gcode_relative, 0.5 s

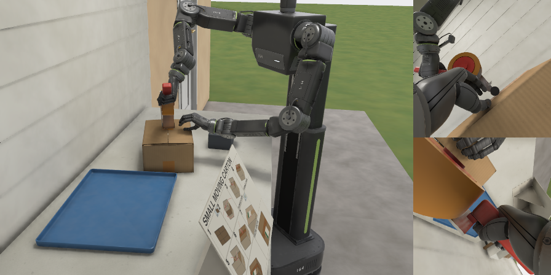R 615 -53 303, 92 -12 -36, -22 60 -76, 0, tips 30 52 87, 16 27 65, 5 25 65, -7 22 63, -18 23 63. L 469 -112 157, 66 -54 -52, -41 33 -85, 17, tips 13 -26 104, 17 -55 105, 3 -55 105, -11 -56 102, -23 -58 92. Base. Camera 1085 1249 746, -43 -81 -40, -88 47 1

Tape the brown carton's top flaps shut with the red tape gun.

T1 G91 G1 X17.3 Y40.7 Z-13.8 A-5.2 B1.8 C-0.1 S0.0
T1 M100 (middle) 1.5 -0.1 -0.1
T2 G91 G1 X0.2 Y0.2 Z-0.3 A0.0 B0.0 C0.0 S44.9
T2 M100 (thumb) -0.9 2.4 -0.9
